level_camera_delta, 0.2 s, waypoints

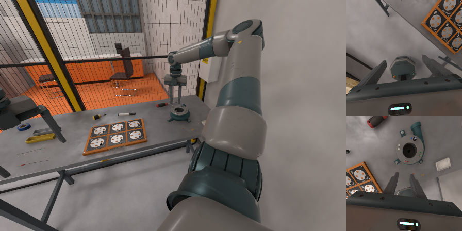R 14 396 719, 0 100 0, 98 0 -21, 40. L -419 318 248, 0 100 0, 46 0 89, 128. Camera 579, 0 58 82, 100 0 0

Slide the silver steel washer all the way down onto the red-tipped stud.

done
